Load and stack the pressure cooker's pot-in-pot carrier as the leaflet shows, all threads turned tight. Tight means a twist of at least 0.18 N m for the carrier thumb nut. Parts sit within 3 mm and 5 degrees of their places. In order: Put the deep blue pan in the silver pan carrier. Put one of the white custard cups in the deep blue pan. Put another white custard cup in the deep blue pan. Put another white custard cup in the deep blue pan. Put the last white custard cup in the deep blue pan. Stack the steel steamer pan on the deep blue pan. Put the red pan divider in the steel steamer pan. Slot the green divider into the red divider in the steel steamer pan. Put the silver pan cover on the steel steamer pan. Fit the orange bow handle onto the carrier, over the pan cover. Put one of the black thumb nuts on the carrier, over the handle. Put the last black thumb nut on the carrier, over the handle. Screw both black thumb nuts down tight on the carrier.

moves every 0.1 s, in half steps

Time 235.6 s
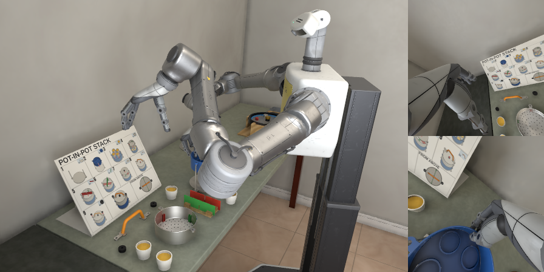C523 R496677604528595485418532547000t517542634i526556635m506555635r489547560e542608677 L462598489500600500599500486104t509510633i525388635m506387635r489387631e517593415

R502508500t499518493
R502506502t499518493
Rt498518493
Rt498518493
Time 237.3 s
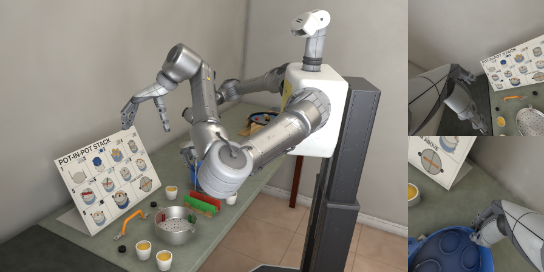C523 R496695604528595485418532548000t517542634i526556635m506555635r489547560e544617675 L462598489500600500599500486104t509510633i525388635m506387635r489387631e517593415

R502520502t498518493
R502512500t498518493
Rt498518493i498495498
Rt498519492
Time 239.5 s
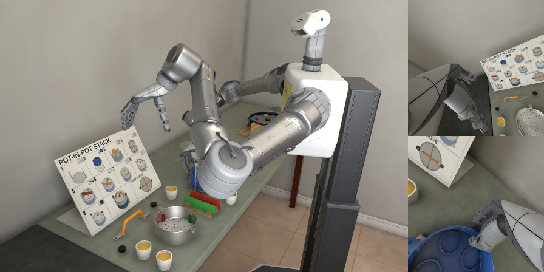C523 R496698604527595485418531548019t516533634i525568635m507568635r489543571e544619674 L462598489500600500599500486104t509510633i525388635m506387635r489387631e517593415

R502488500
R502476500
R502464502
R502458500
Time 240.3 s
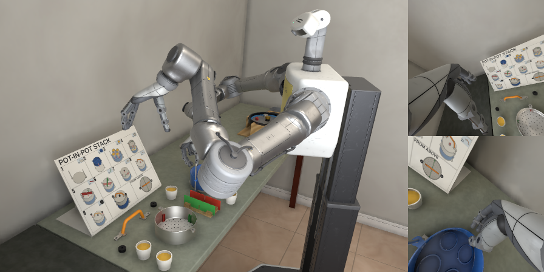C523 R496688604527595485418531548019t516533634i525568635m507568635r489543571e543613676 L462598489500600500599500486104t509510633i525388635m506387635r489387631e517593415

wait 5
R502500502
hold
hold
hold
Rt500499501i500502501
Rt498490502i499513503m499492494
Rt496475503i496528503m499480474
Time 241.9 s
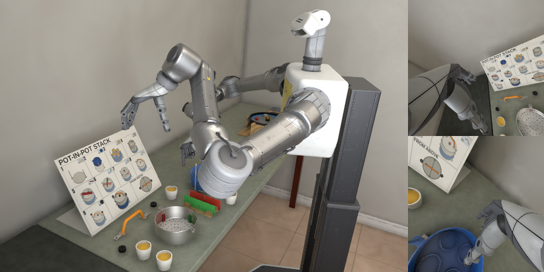C523 R497688604527595485418531548069t509493634i518611635m506547586r489543571e543613676 L462598489500600500599500486104t509510633i525388635m506387635r489387631e517593415

Rm500500495
hold
R502494498t501505501i499496501
R505484493502502502500t501509501i499493501
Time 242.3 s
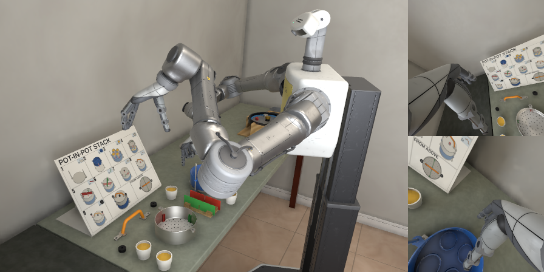C523 R497687604527595485418531548071t509491633i517610635m506547581r489543571e543613676 L462598489500600500599500486104t509510633i525388635m506387635r489387631e517593415

R511474480507510507500t502511500i500491500
R522470465512518511500t502510500i500493499e469518468
R530472450516524514500t501510500
R534474437519528518500t501505500i500495499e434522426
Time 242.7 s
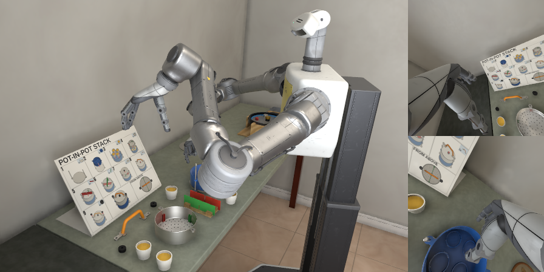C523 R500682598519598489423522560052t511505634i516598635m506547581r489543571e537616670 L462598489500600500599500486104t509510633i525388635m506387635r489387631e517593415

R534476435517530520500t501504500i500495500e420502412
R534480437515530518500t501503500i500494500e419492404
R529486448512526517500t500505500i500494500m500500499r500500499e423478405
R523490461510518513500t500501500i500499500r500501500e430458417
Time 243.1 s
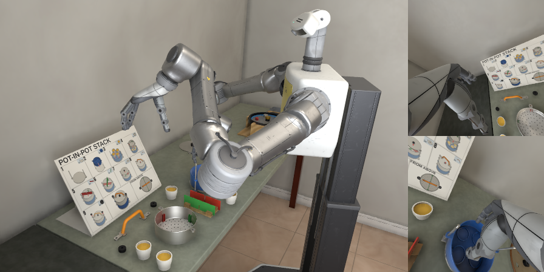C523 R506678585503600497435504576043t512510634i516591635m506547580r489543571e521615651 L462598489500600500599500486104t509510633i525388635m506387635r489387631e517593415

R515492478507512507500t500503500i500496500e452460442
Rt500499500i500501500e478478473
hold
R502500502t500499500r500499500
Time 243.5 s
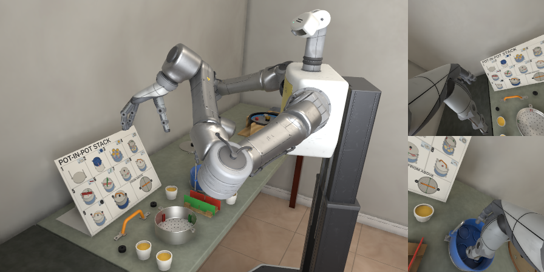C523 R507677582500600500440500580042t512511634i516591635m506547580r489544571e515610644 L462598489500600500599500486104t509510633i525388635m506387635r489387631e517593415

hold
B496500500
B485500500
B469500500
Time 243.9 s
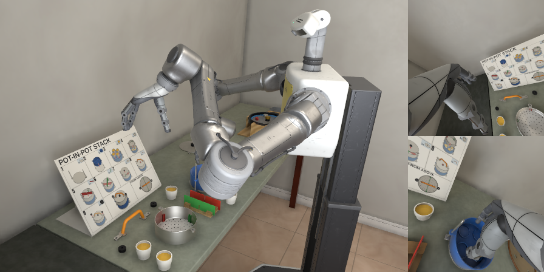C523 R509678582501600500439500580043t512510634i516591635m506547580r489543571e517610643 L463598489501600500599499486104t509510633i525388635m506387635r489387631e520593415

B456500500
B448500500
B448500500
B455501499
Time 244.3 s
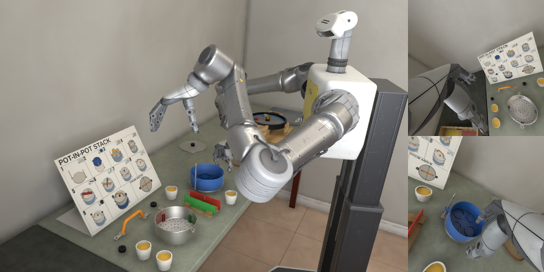C523 R532677578500600500439500579043t512510634i516591635m506547580r489543571e538610640 L487597485500600500599500486104t509510633i525388635m506387635r489387631e540593411

B468501499
B484500500
hold
hold
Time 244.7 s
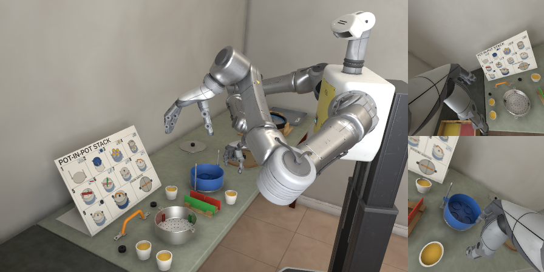C523 R539677577500600500439500580043t512510634i516591635m506547580r489543571e547610639 L494598484500600500599500486104t509510633i525388635m506387635r489387631e548594411

hold
hold
hold
hold
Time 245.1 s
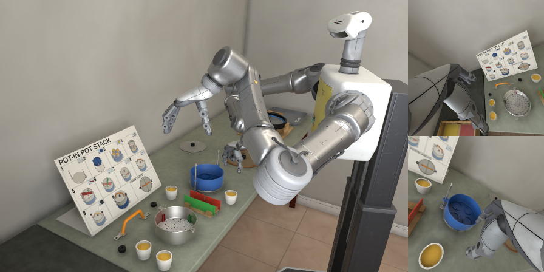C523 R539677577500600500439500580043t512510634i516591635m506547580r489543571e546610639 L494598484500600500599500486104t509510633i525388635m506387635r489387631e549593410

hold
hold
hold
R501512480e484492472
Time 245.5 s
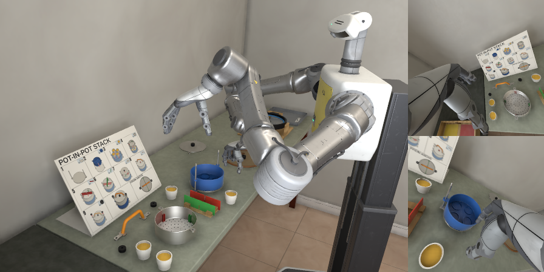C523 R539678578500600500439500580043t512510634i516591635m506547580r489543571e546610639 L494598485500600500599500486104t509510633i525388635m506387635r489387631e548593411

R500526456e468482440
R497538434e460480409
R494544422e460478394
R495540430e469478401
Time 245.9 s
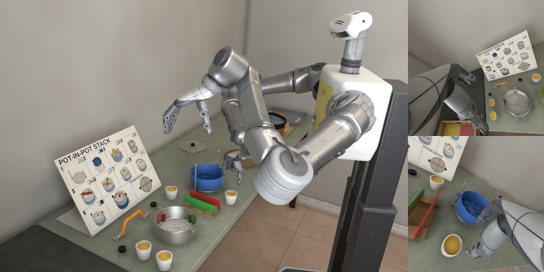C523 R538686564500600500439500580043t512510634i516591635m506547580r489543571e538606621 L494598484500600500599500486104t509510633i525388635m506387635r489387631e548593411

R497530448e479478420
R501514474e488482457
R501502494
R502498502
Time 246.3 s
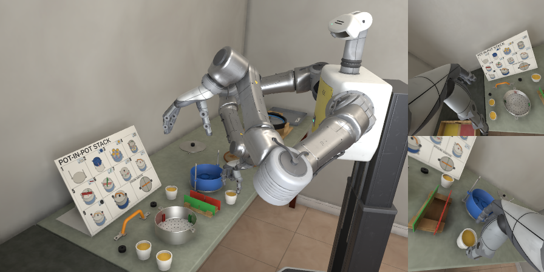C523 R537690557500600500440500580043t512510634i516591635m506547580r489543571e535603610 L494598484500600500599500486104t509510633i525388635m506387635r489387631e548593411

hold
R502502502
R502512502e497494492
R503522504e496490482
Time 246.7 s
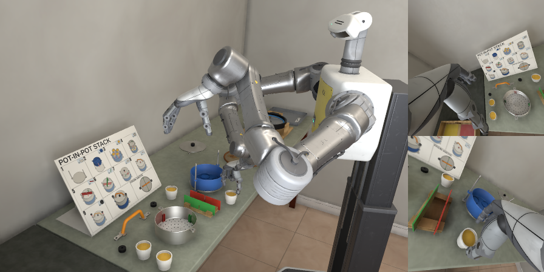C523 R537691557500600500439500580043t512510634i516591635m506547580r489543571e535602609 L494598485500600500599500486104t509510633i525388635m506387635r489387631e548593411

R503526504e498498486
R503526504
R502524502
R502518502
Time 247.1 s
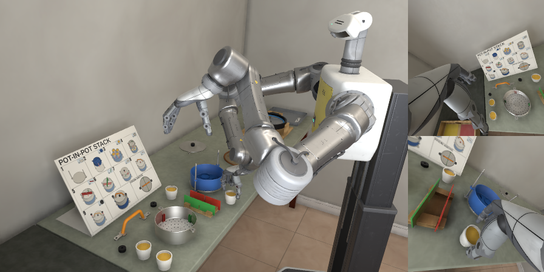C523 R537697557500600500439500580043t512510634i516591635m506547580r489543571e535604607 L494598484500600500599500486104t509510633i525388635m506387635r489387631e548593411

R502508502
R502502502
Ri500498500
Rt501503500i500494500
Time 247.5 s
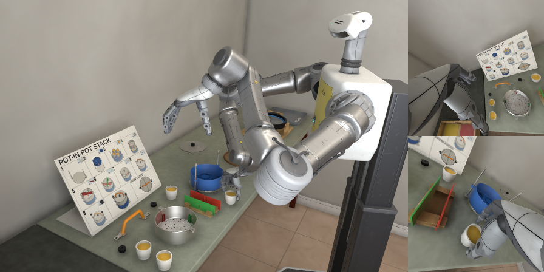C523 R537698557500600500439500580042t512510634i516590635m506547580r489543571e535605607 L494598484500600500599500486104t509510633i525388635m506387635r489387631e548593411

Rt501506500i500491500
Rt502509500i500490500
Rt502509500
Rt499496500i500495500
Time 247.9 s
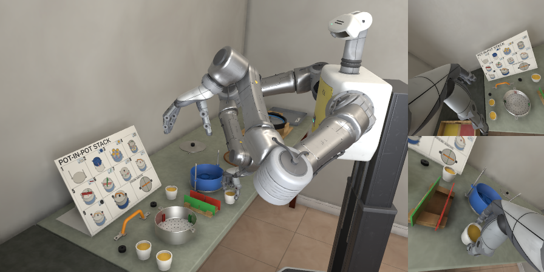C523 R537698557500600500439500580030t513518634i516581635m506547580r489543571e535605607 L494598484500600500599500486104t509510633i525388635m506387635r489387631e548593411

Rt499498500i500497500
Rt500504499i501492499m500500498r500501498
Rt501514498i501486497m500500496r500500497
Rt501515498i502486497r500500497
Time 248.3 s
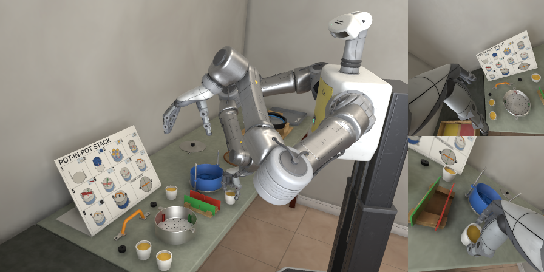C523 R537698557500600500439500580030t513516634i516578635m507547577r489543569e535605607 L494598485500600500599500486104t509510633i525388635m506387635r489387631e548593411

Rt501515498i502485497m500500497r500500497
Rt501515498m500500497r500500497
Rt501515498i501485497m500500497r500500497
Rt501515498m500500497r500500497
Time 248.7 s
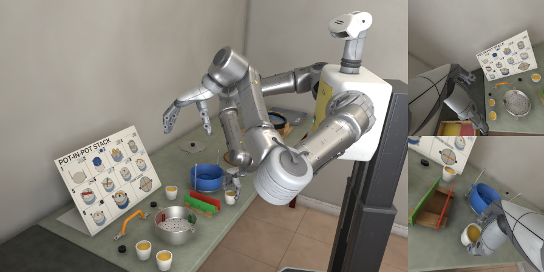C523 R537698557500600500439500580029t513516634i517577635m507547573r489543565e535605607 L494598484500600500599500486104t509510633i525388635m506387635r489387631e548593411

Rt501515498i501486497m500500497r500501497
R502496502t501515498m500500497r500501497
R502482502t501515498m500500497r500501497
R501466504t501515498m500501498r500501498
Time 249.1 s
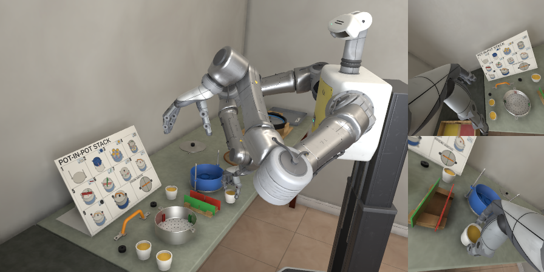C523 R537696557500600500439500580029t513516634i517577635m507547569r489545562e535604607 L494598484500600500599500486104t509510633i525388635m506387635r489387631e548593411

R498446514500506500500t501515498
R492432529500512500500t501515498m500502499r500502499e491440523
R484430549500520500500t501515498e493426535
R479434567500528500500t501515498e500430559
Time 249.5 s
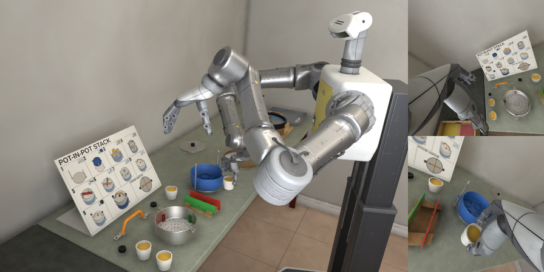C523 R534683565500600500449500586031t513516634i517577635m507549568r489547560e534592612 L494598484500600500599500486104t509510633i525388635m506387635r489387631e548593411

R474444580500534500500t501515498
R471452587500536500500t501515498
R470462589500536500500t501515498
R470472589502538500500t501515498
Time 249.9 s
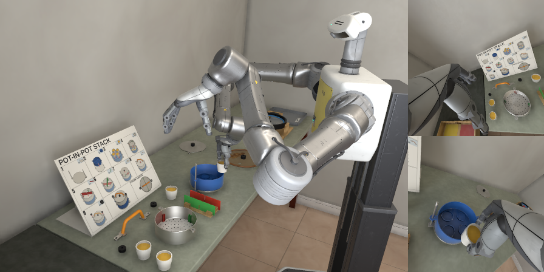C523 R528673584500600499473501596031t513516634i517577635m507549568r489547560e537582630 L494598485500600500599500486104t509510633i525388635m506387635r489387631e548593411

R474496580502534500500t501515498
R479520567500528500500t501515498
R489532542500516500500t501515498
R498532516t501515498
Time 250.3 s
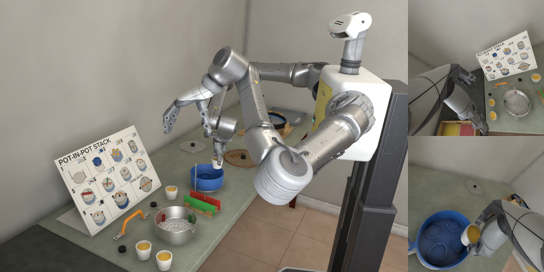C523 R524678595500600500490500600031t513516634i517577635m507549568r489547560e541583640 L494598485500600500599500486104t509510633i525388635m506387635r489387631e549593410

R500520502t501515498
R502506500t501515498
Rt501515498
Rt501515498
Rt501515498
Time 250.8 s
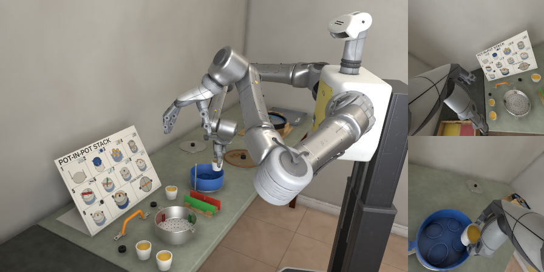C523 R524680595500600500490500600031t513516634i517577635m507549568r489547560e541585639 L494598485500600500599500486104t509510633i525388635m506387635r489387631e548593411

Rt501515498
R502504502t501515498
R504516501t501515498
R504532501t501515498
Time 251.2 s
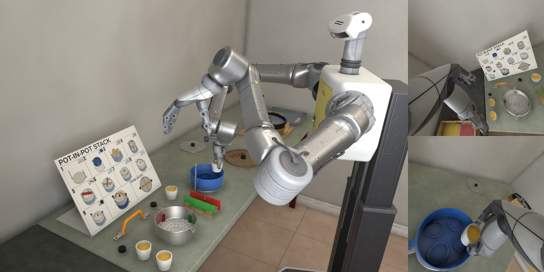C523 R524682595500600500490500599031t513516634i517577635m507549568r489547560e541586639 L494598485500600500599500486104t509510633i525388635m506387635r489387631e548593411

R504544499500502502500t501515498
R502546502t501515498
R502542502500500500500t501515498
R502532502t501515498
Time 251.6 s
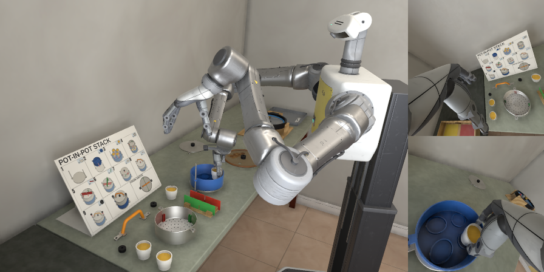C523 R524692595500600500491500600031t513516634i517577635m507549568r489547560e541593637 L494598485500600500599500486104t509510633i525388635m506387635r489387631e548593411

R502520502t501515498
R502512502t501515498
R504508501t501515498
R504506501t501515498
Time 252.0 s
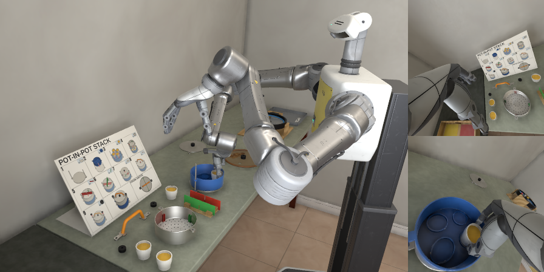C523 R524695595500600500491500600031t513516634i517577635m507549568r489547560e541596636 L494598485500600500599500486104t509510633i525388635m506387635r489387631e548593411

Rt501515498
Rt501515498
Rt501515498
Rt501515498
Rt500508499i500493499
Rt500499500i500499500
Ri500501500
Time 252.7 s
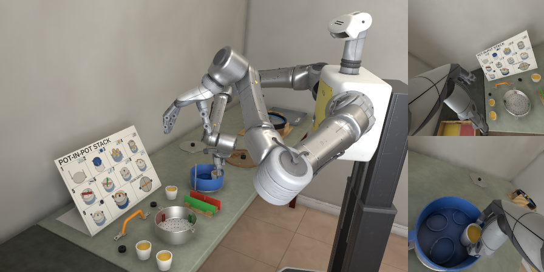C523 R524695595500600500491500600032t513515634i516578635m507549568r489547560e541596636 L494598484500600500599500486104t509510633i525388635m506387635r489387631e548593411

hold
Rt500499500i500501500
Ri500501500
Rt499496500i500504500
Rt499497500
Rt500499500i500505500m500499504r500498504
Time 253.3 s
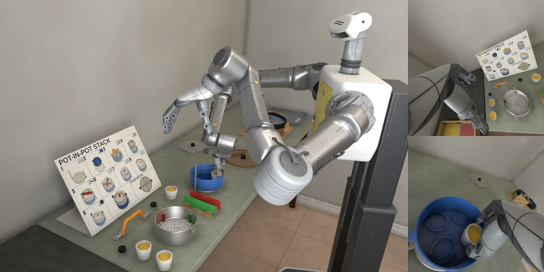C523 R524695595500600500491500600038t512511634i516583635m507549568r489547560e541596636 L494598485500600500599500486104t509510633i525388635m506387635r489387631e548593411

Rt500502500i500504500m500499506r500499505
Rt501503500m500500506r500499506
Rm500500506r500499506
Rt500502500m500499505r500499505
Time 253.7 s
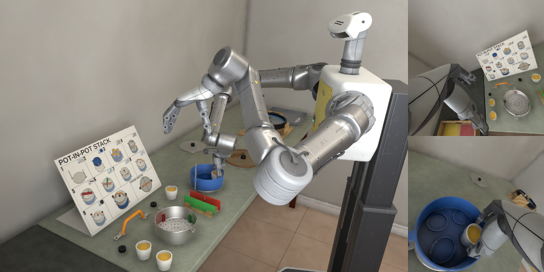C523 R524695595500600500491500600037t513514634i516586635m507548576r489545568e541596636 L494598485500600500599500486104t509510633i525388635m506387635r489387631e548593411

Rm500499505r500499504
Rr500499502
R502488502
R502468502
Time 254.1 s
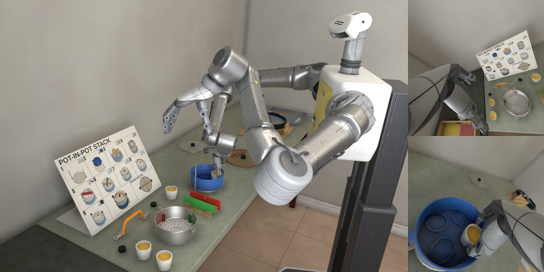C523 R524693595500600500491500600036t513515634i516586635m506547580r489544571e541595636 L494598485500600500599500486104t509510633i525388635m506387635r489387631e548593411

R496444497500496500500t500496500i500505500
R483424490500486500500
R465420476500472500500t499496500
R444432461500456500500
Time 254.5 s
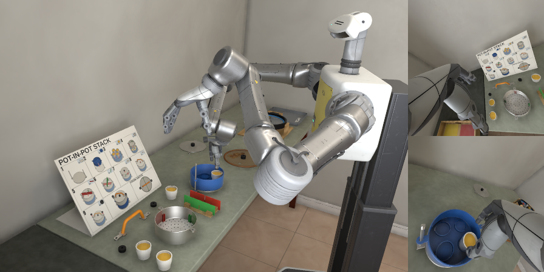C523 R518678592500600500475500597042t512511634i516591635m506547580r489543571e540584637 L494598485500600500599500486104t509510633i525388635m506387635r489387631e548593411

R427448451500444500500
R420460448500438500500
R420468448500436502500
R418472448498434502500
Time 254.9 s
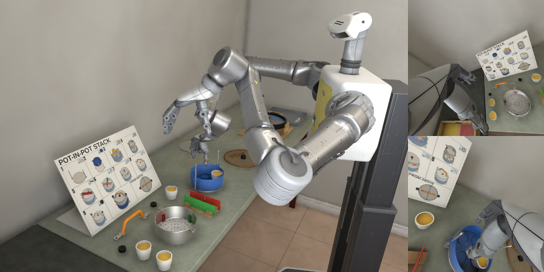C523 R501670580500600501435499576043t512510634i516591635m506547580r489543571e538574631 L494598484500600500599500486104t509510633i525388635m506387635r489387631e548593411

R418478446498434502500
R416488447498434502500
R418508448498436502500
R423530452498440502500
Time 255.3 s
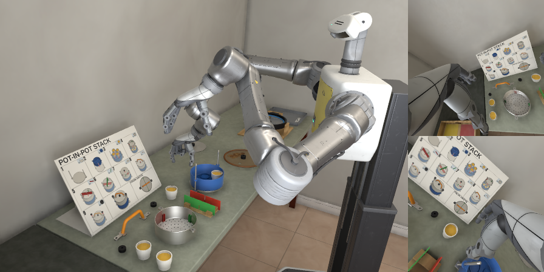C523 R482670568500600501407500537043t512510634i516591635m506547580r489543571e537572627 L494598484500600500599500486104t509510633i525388635m506387635r489387631e548593411

R436556460498448502500
R456580472498464502500
R476584485496478503500
R491570495
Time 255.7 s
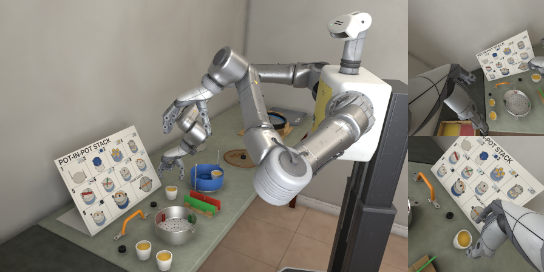C523 R473686563500600501401500514043t512510634i516591635m506547580r489543571e535583622 L494598484500600500599500486104t509510633i525388635m506387635r489387631e548593411

R500546500498498502500
R504522501
hold
hold
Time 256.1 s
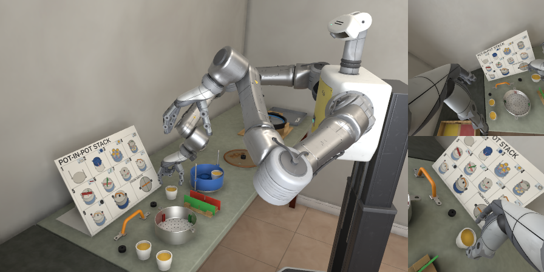C523 R473690563499600500401499513043t512510634i516591635m506547580r489543571e535588620 L494598484500600500599500486104t509510633i525388635m506387635r489387631e548593411

hold
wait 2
R504498501
R504498503
hold
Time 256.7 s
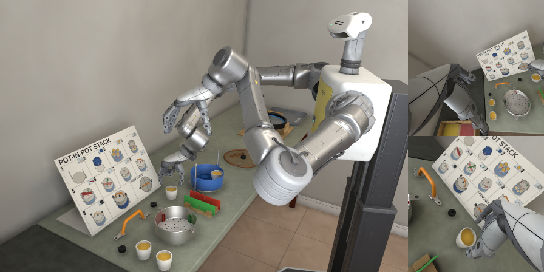C523 R474690563499600500401499514043t512510634i516591635m506547580r489543571e535588621 L494598484500600500599500486104t509510633i525388635m506387635r489387631e548593411

hold
hold
R502510498
R501522496
R502528498
